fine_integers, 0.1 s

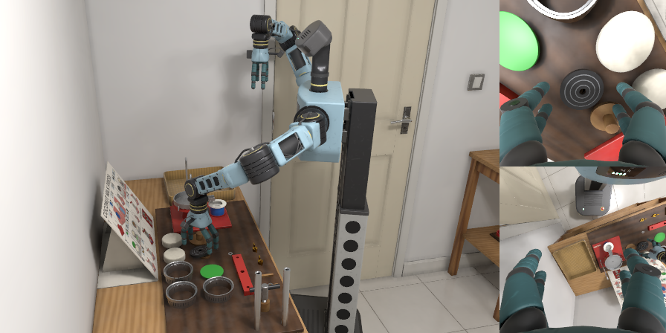R 281 -130 526, 0 0 -100, 0 100 0, 112, tips 19 -66 131, 19 66 131, -19 66 131, -19 -66 131. L 433 327 56, 0 0 -100, 91 -41 0, 94, tips 19 55 131, 19 -55 131, -19 -55 131, -19 55 131. Base. Camera 87 1698 967, 11 -91 -40, -99 -13 1
28068,-13032,52592,-4,-31397,7,11170,1858,-6585,13116,1857,6570,13121,-1857,6570,13121,-1857,-6569,13122,43277,32687,5597,-26395,-17024,10,9367,1854,5537,13119,1857,-5451,13135,-1857,-5538,13118,-1857,5493,13118,0,0,0

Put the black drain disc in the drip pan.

28083,-13018,52591,-5,-31390,0,11170,1858,-6583,13116,1857,6567,13123,-1857,6567,13123,-1857,-6567,13123,43203,32590,4368,-26396,-17025,11,8477,1854,5042,13119,1857,-5055,13135,-1857,-5043,13118,-1857,4996,13118,4,-3,0
